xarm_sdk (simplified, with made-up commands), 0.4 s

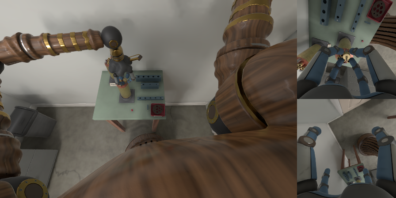R 108 -751 427, 0 0 -100, 0 100 0, 195, tips 0 -110 179, 109 0 179, 0 109 179, -109 0 179. L 531 -42 240, -1 0 -100, -74 -67 0, 32, tips 0 26 179, 25 0 179, 0 -26 179, -25 0 179. Base. Camera 93 -26 824, 39 -16 -91, -37 -93 0
right.set_servo_cartesian([108.0, -750.9, 427.0, 179.9, -0.1, 180.0])
right.set_gripper_position(850)
right.move_thumb(0.0, -109.6, 178.9)
right.move_index(109.4, 0.0, 179.0)
right.move_middle(0.0, 109.4, 179.0)
right.move_ring(-109.4, 0.0, 179.0)
left.set_servo_cartesian([531.0, -42.0, 240.1, 179.9, 0.3, -47.7])
left.set_gripper_position(140)
left.move_thumb(0.0, 25.6, 178.6)
left.move_index(25.3, -0.5, 178.6)
left.move_middle(0.2, -26.1, 178.7)
left.move_ring(-25.4, 0.1, 178.7)
base.move(0.0, 0.0, 0.0)

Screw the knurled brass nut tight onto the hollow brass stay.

right.set_servo_cartesian([108.0, -751.2, 427.1, 179.9, 0.0, 180.0])
left.set_servo_cartesian([530.3, -41.3, 240.8, 180.0, 0.2, -3.6])
left.set_gripper_position(141)
left.move_thumb(0.0, 25.9, 178.3)
left.move_index(25.8, -0.4, 178.0)
left.move_middle(0.2, -26.3, 178.7)
left.move_ring(-25.5, 0.1, 178.7)
base.move(0.0, 0.1, 0.0)
